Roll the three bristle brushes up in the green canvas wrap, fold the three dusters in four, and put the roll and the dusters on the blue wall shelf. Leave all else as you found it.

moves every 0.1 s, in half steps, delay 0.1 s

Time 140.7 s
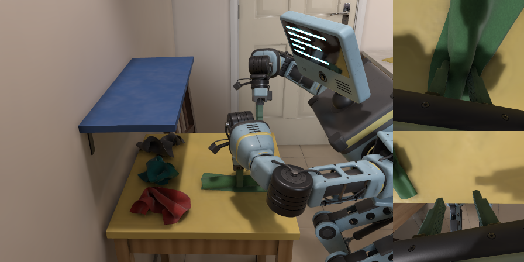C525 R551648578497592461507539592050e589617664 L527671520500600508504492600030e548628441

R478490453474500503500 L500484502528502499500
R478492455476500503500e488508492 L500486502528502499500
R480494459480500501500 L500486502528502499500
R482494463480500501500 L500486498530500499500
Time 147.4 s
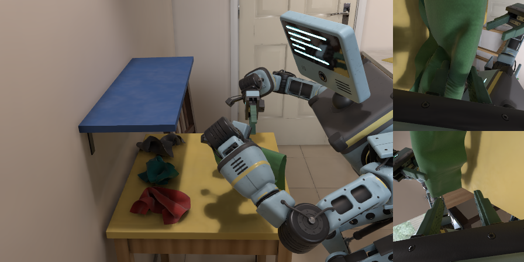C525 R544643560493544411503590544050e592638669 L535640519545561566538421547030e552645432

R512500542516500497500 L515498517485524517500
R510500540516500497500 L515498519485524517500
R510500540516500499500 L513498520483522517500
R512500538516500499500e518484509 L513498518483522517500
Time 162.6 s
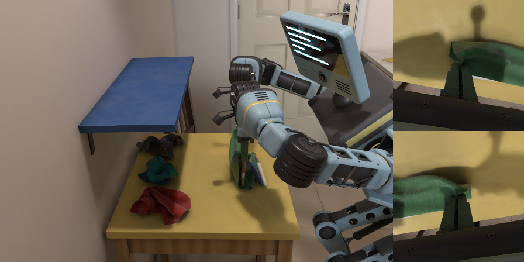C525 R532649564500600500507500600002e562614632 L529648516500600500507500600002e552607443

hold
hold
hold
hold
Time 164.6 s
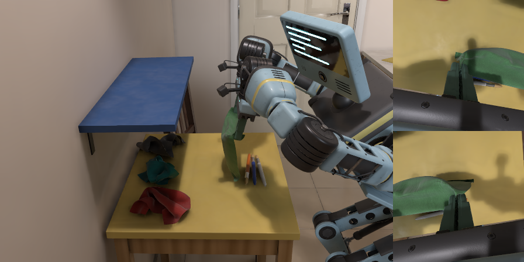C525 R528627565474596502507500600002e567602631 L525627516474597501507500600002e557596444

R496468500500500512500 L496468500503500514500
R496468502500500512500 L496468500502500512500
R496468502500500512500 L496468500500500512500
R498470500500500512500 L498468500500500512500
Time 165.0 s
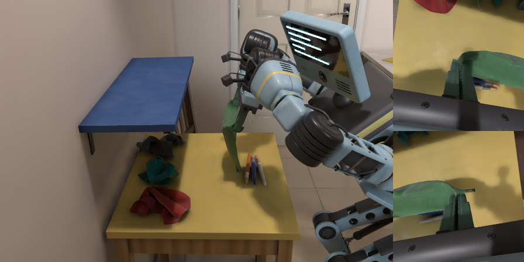C525 R527620565465594502507500600002e568599631 L524620516465594503507500600002e559593443

R498468500501500514500e512478500 L498468500501500514500e502494502
R496468500501500514500 L496470500501500514500e496504504
R496472500500500512500 L498474500500500510500
R498478500500500508500 L498478500500500508500
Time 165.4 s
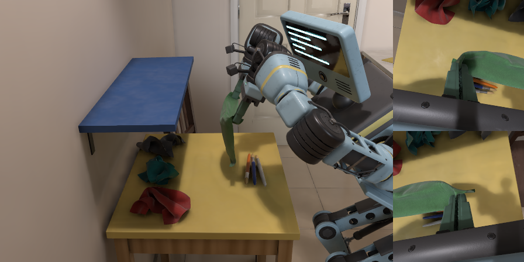C525 R527614565456590503507500600002e570595631 L523614517457590503507500600002e559593444

R500482500500500506500 L498482500500500508500
R500488500500500506500 L498488500
L500494500500500502500
L500498500
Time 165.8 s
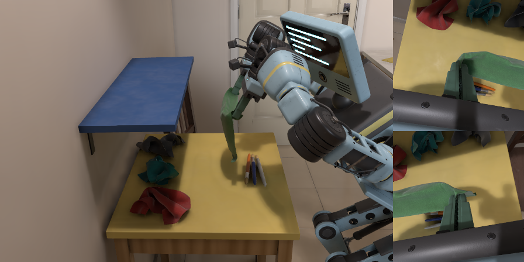C525 R526611565453588503507500600002e571594631 L523611517453588503507500600002e560592444

hold
R500500500
hold
hold
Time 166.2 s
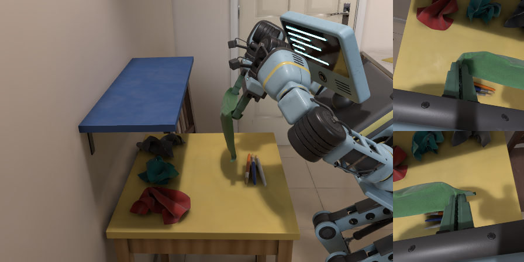C525 R526611565453588503507500600002e571594631 L523611517453588503507500600002e560591444

hold
hold
R488504500 L490504500
R476506501 L476508501500500502500
R462512502500502502500 L462512504500500504500
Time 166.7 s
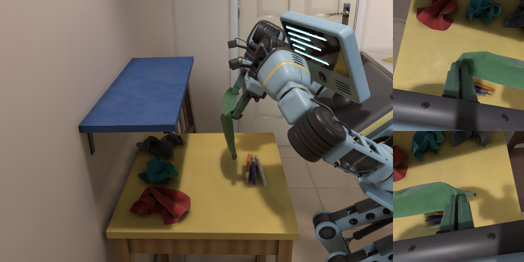C525 R526611565453588503507500600002e571594631 L522611517453588503507500600002e560592444

R454516504500502506500 L452516504500500504500
R446520504500500506500 L446520504500500506500
R440524504500500506500 L442524504500500506500
R440526504502500506500 L442528504500500506500
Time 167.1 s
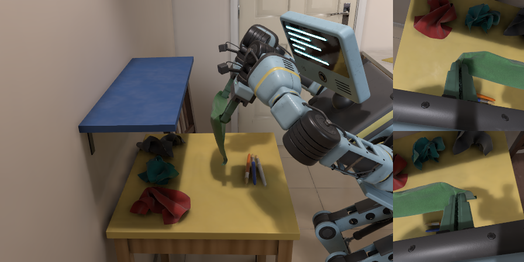C525 R516615566451587503508500600002e569597630 L513615517451587503507500600002e557595445

R442530504500500506500 L442528504500500506500e488516506
R440530504500500506500 L440530504500500506500e488518506
R438532504500500506500 L438532504500500506500e486522509
R438536504500500506500 L436538505500500506500e484526511
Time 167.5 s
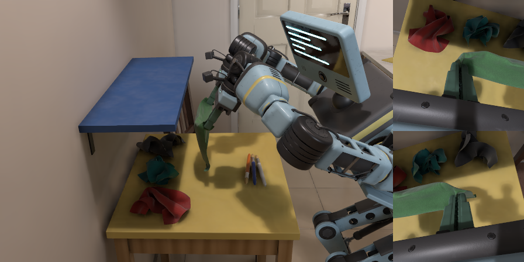C525 R502622567447585504508500600002e565602628 L498622518447585504507500600002e553600448

R440538504500500506500 L440536504500500506500e486522511
R452542504500500506500 L452540504500500506500e488522506
R468546503 L466544501
R484554501500500500500 L482556501500500500500
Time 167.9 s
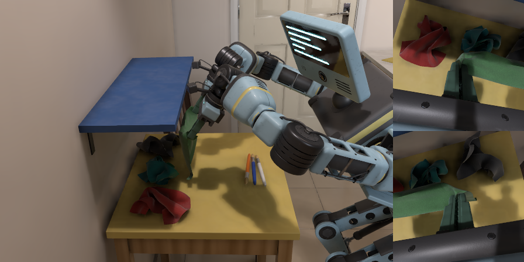C525 R490631568444583504508500600002e562608627 L487630519444582504507500600002e550605450

R496560500500500494500 L496560500500500494500
R512562498500500488500 L514560499500500488500
R526554499497500484500 L528556497499500484500
R544550498497500482500e503512514 L544550496499500482500e501512484
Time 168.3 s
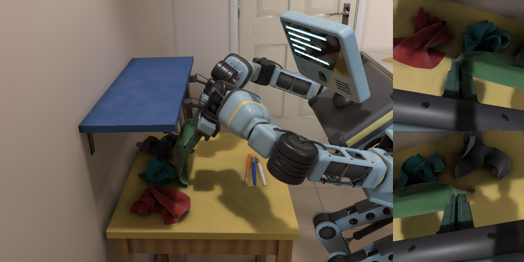C525 R490642567447585504508500600002e561612627 L487641519447585504507500600002e549610449

R556546496499500482500 L554548496499500482500
R558544496499500480500 L558546496499500480500
R556546496499500478500 L556548496499500478500
R554546496497500478500 L554544498497500476500
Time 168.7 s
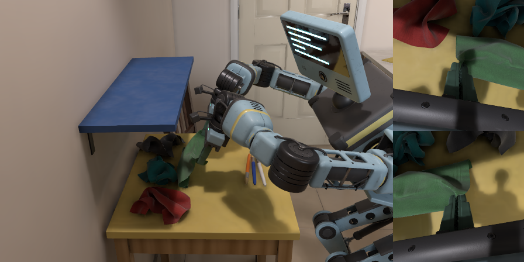C525 R501652567459591503508500600002e561615631 L497652518459591503507500600002e549613446

R556544496497500476500 L556544496497500476500
R556542496499500474500 L556544496499500476500
R556542496499500474500 L556542496499500474500e500516490
R558542496499500474500 L558540498499500474500e498512498
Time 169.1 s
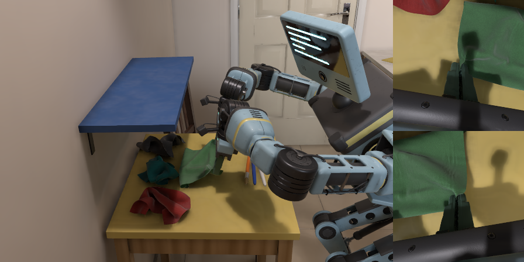C525 R514662566478597502508500600002e561621633 L511662517477597502507500600002e548618444

R556540496497500474500 L558540498497500474500e498518496
R552534496497500478500 L552534496497500476500e498518496
R544528496499500482500 L542528496499500480500e498516498
R532518497499500486500 L532520497499500486500
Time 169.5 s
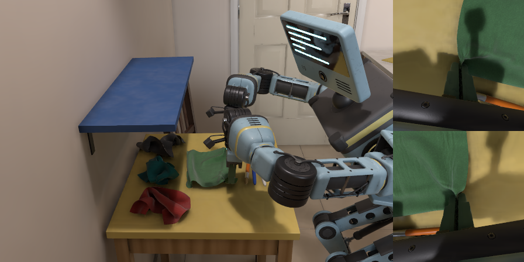C525 R526670565495600500508500600002e561625634 L522670517495600500507500600002e548622443

R522510497500498492500 L522512499500500492500
R510506500500500496500 L512506500
hold
R500500500
